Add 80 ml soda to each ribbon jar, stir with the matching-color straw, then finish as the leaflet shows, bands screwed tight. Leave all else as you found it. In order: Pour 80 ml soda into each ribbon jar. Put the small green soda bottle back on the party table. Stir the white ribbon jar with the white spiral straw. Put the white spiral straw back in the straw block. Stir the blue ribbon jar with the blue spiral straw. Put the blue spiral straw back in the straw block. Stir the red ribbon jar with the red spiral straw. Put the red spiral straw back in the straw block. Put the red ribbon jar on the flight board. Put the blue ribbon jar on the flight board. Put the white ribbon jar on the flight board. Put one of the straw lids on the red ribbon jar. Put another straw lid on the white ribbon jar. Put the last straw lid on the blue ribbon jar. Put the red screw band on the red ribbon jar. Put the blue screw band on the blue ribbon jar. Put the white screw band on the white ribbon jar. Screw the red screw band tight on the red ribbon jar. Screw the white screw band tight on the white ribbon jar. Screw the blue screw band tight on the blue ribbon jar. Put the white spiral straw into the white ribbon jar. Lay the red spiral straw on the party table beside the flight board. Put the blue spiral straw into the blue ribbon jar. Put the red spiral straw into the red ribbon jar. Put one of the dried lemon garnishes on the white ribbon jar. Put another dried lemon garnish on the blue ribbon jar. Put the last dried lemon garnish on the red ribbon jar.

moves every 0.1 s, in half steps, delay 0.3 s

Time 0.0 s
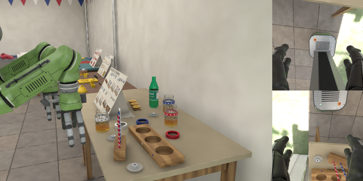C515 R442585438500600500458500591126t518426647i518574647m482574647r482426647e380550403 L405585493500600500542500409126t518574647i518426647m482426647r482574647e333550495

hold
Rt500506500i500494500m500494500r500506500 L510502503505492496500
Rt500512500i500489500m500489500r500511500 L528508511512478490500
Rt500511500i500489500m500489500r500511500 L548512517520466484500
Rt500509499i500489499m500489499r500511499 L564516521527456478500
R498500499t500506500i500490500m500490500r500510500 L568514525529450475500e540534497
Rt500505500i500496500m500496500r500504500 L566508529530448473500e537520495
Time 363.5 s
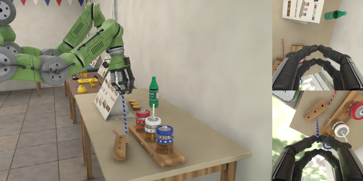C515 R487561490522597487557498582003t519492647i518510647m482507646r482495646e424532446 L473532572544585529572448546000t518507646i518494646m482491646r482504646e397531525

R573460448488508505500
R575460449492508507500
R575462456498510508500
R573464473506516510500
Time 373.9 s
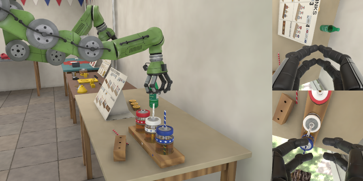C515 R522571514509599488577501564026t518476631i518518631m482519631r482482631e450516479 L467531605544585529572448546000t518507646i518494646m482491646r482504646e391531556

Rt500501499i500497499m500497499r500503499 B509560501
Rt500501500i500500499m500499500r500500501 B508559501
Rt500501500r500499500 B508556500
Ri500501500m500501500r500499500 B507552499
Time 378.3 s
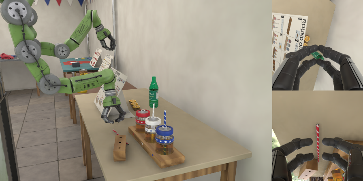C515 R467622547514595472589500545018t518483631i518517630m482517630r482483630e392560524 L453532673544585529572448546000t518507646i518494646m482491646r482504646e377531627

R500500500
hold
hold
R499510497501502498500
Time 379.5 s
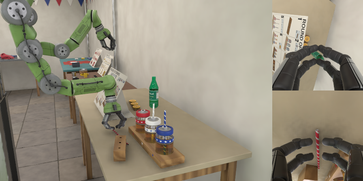C515 R468631546514595472590500544018t518483631i518517630m482517630r482483630e393560524 L453532673544585529572448546000t518507646i518494646m482491646r482504646e377531627

hold
hold
R499500497
hold
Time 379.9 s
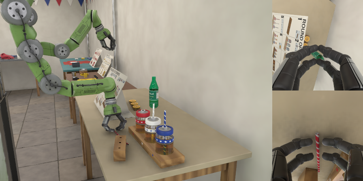C515 R468633546514595473590500544018t518483631i518517630m482517630r482483630e393560524 L453532673544585529572448546000t518507646i518494646m482491646r482504646e377531627

R499502497
hold
hold
R498500499
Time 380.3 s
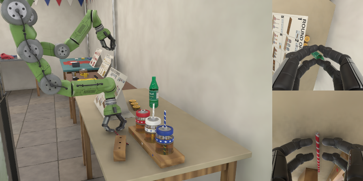C515 R468634546514595473590500545018t518483631i518517630m482517630r482483630e393560524 L453532673544585529572448546000t518507646i518494646m482491646r482504646e377531627

hold
hold
hold
R499500497t500505500i500495500m500495500r500505500
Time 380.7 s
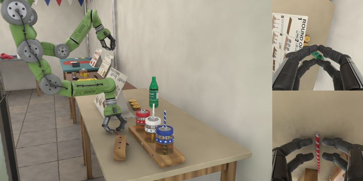C515 R468634546514595473590500545018t518483631i518517630m482517630r482483630e393560524 L453532673544585529572448546000t518507646i518494646m482491646r482504646e377531627

hold
Rm500495500
R498498499t500503500i500495500m500495500r500505500
Rt500503500i500495500m500495500r500505500
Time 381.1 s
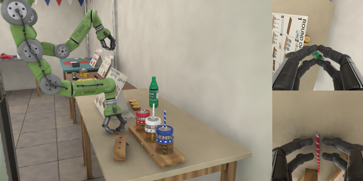C515 R468634546514595473590500545014t518485631i518515630m482515631r482485630e393560524 L453532673544585529572448546000t518507646i518494646m482491646r482504646e377531627

Rt500503500m500495500
Rt500504500i500495500m500495500r500505500
Rt500499500i500499500m500499500r500501500
Rt500501498i500496498m500498498r500503498
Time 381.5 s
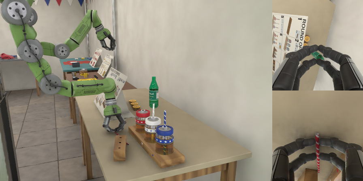C515 R468634546514595473590500545004t518490631i518509630m482509631r482491630e393560524 L453532673544585529572448546000t518507646i518494646m482491646r482504646e377531627

R499502497t500502497i500495496m500496497r500504497
hold
Rt500504498i500495497m500495498r500504498
Rm500496498
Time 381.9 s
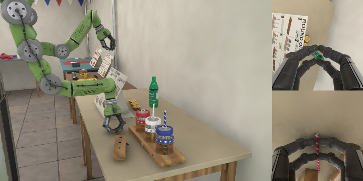C515 R468634546514595473590500545003t518490630i518508631m482507630r482493630e393560524 L453532673544585529572448546000t518507646i518494646m482491646r482504646e377531627

hold
hold
hold
hold
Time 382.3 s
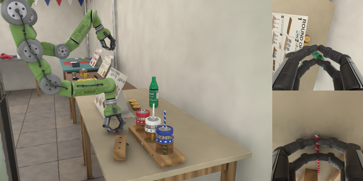C515 R468634546514595473590500545003t518490630i518508630m482506630r482494629e393560524 L453532673544585529572448546000t518507646i518494646m482491646r482504646e377531627

hold
hold
R498502499
hold
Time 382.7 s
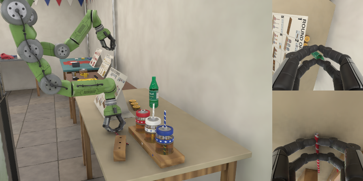C515 R468634546514595473590500545003t518490630i518508630m482506630r482494629e393560524 L453532673544585529572448546000t518507646i518494646m482491646r482504646e377531627

hold
R498496499
R498494499
R499490497
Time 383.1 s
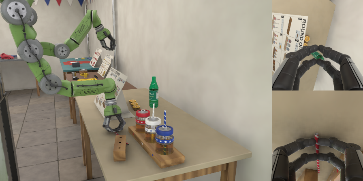C515 R468634546514595473590500545003t518490630i518508630m482506630r482494629e394560524 L453532673544585529572448546000t518507646i518494646m482491646r482504646e377531627

R499486497
R498482499
R498482499
R498486499
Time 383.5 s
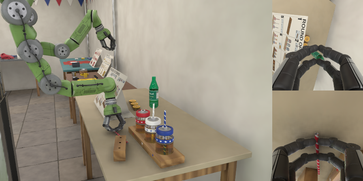C515 R468633546514595473589500545002t518490630i518508630m482506630r482494629e393560524 L453532673544585529572448546000t518507646i518494646m482491646r482504646e377531627

R498488499
R500490500
R500492500
hold
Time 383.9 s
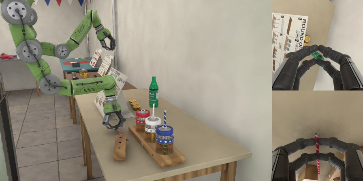C515 R468630546514595473590500545002t518490630i518508630m482506630r482494629e393560524 L453532673544585529572448546000t518507646i518494646m482491646r482504646e377531627

hold
hold
R498478495492488502500
R498452490484474505500
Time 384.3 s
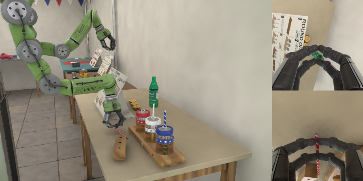C515 R468629546514595473589500545002t518490630i518508630m482506630r482494629e393560524 L453532673544585529572448546000t518507646i518494646m482491646r482504646e377531627

R499430488477464506500t500503499i500494497
R498418487471456507500
R499412486468452508500
R499412486467452507500
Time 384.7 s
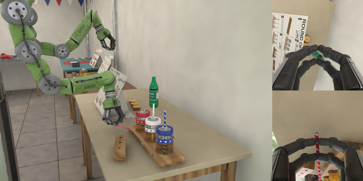C515 R468622544516593467583505556002t518490630i518508630m482506630r482494629e392560524 L453532673544585529572448546000t518507646i518494646m482491646r482504646e377531627

R500412484467452507500
R500414484468452510500
R501418485467452512500
R503424486467452512500
